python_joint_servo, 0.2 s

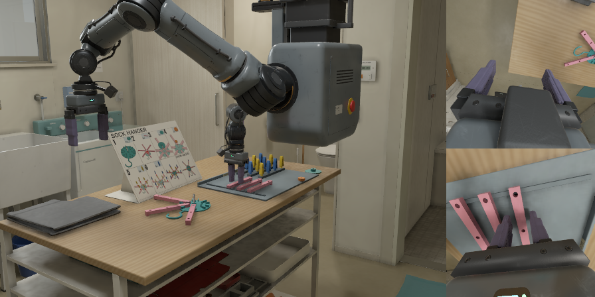R joints 97 47 -127 95 -57 2 -130, 481 -332 39, 0 0 -100, 100 -6 0, 36. L joints -32 135 27 97 -70 35 126, 487 417 332, 0 0 -100, 0 -100 0, 94. Torso joints 684. Base. Camera -507 1210 542, 55 -81 -20, -83 -56 -1
right.servo_j([1.688, 0.828, -2.222, 1.658, -0.999, 0.033, -2.273])
right.gripper.move(0.036)
left.servo_j([-0.563, 2.363, 0.471, 1.686, -1.229, 0.612, 2.203])
left.gripper.move(0.094)
torso.move(0.684)
base.move(0.000, 0.000, 0.000)

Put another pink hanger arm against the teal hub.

right.servo_j([1.643, 0.825, -2.200, 1.633, -0.990, 0.015, -2.289])
right.gripper.move(0.000)
left.servo_j([-0.568, 2.360, 0.471, 1.689, -1.224, 0.605, 2.207])
torso.move(0.687)
